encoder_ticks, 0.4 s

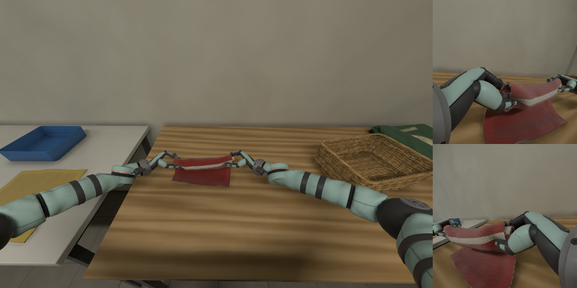R joints 62 50 -69 85 36 10 90, 600 -49 91, 2 91 -42, 96 10 28, 9, tips 15 30 103, 17 51 105, 3 52 106. L joints 55 61 -64 82 6 25 113, 599 159 90, 3 -91 -42, -96 10 -28, 10, tips 15 -22 105, 19 -44 106, 8 -45 105. Torso joints 211. Base. Head 0 30. Camera 172 1 543, 77 0 -64, 0 -100 0
2751,2621,1259,3019,2462,2159,3068,9,15,30,103,17,51,105,3,52,106,2679,2741,1315,2984,2114,2337,3331,10,15,-22,105,19,-44,106,8,-45,105,211,0,0,2048,2047,2389

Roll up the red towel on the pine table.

2670,2645,1387,3110,2444,2137,2995,0,17,59,88,16,28,94,4,39,99,2615,2764,1425,3077,2133,2307,3253,0,18,-61,86,14,-18,91,4,-33,98,211,0,0,2048,2047,2390
